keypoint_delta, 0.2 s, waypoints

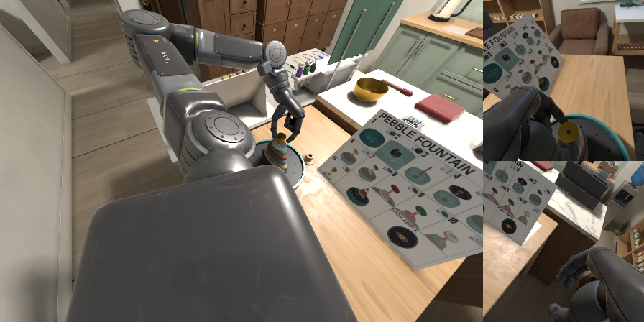R 426 302 -265, -8 99 12, 82 0 57, 30, tips 15 24 124, 24 69 125, 6 70 125, -10 40 66, -22 40 60. L 131 383 347, -20 88 -43, -90 1 45, 19, tips 16 -22 124, 15 -68 125, 7 -44 64, -10 -42 58, -22 -41 52. Base. Head 75 56. Camera 606, 0 83 55, 100 0 0

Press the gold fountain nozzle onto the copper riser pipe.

R500500500500500500500500500t500499500i500500500r500500500l500500500 L500475499491501505508501496t499506501i500492500m500501508r500502506l501501504 B500500500
